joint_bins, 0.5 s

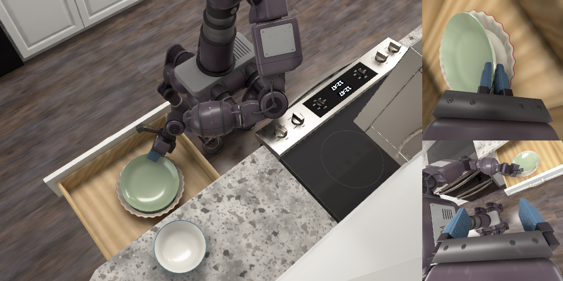R joints 74 50 -25 117 -68 79 10, 464 -51 637, -6 76 -65, 96 -15 -26, 94. L joints 22 47 -38 94 -159 50 -6, 611 322 86, 64 0 -77, -61 -61 -50, 9. Torso joints 268. Camera 857 882 1402, -31 -32 -89, -78 63 4

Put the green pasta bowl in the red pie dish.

128 128 128 128 128 128 128 255 128 125 126 119 124 119 126 0 128
